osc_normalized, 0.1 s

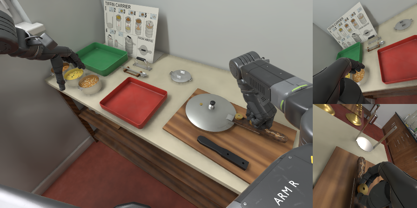R 520 -450 873, 0 0 -100, -66 -75 0, 18, tips 16 31 124, 23 64 124, 6 64 124, -10 40 62, -21 40 56. L 467 193 1051, 0 0 -100, -100 0 0, 96, tips 15 12 123, 21 -106 124, 4 -106 125, -13 -107 122, -28 -104 102. Base. Camera 118 -206 1368, 64 20 -75, 22 -97 -7

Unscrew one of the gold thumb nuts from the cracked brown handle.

[-0.001, -0.001, 0.002, 0.002, -0.004, 0.306, 0.93, 0.000, 0.000, 0.000, 0.000, 0.000, 0.000, 0.000, 0.000, 0.000, 0.000, 0.000, -0.011, 0.000, 0.000, 0.000, -0.003, -0.001, 0.001, 0.000, 0.000, 0.000, -1.00, 0.000, 0.000, 0.000, 0.000, 0.000, 0.000, 0.000, 0.000, 0.000, 0.000, 0.000, 0.000, 0.000, 0.000, 0.000, 0.000, 0.000, 0.000]
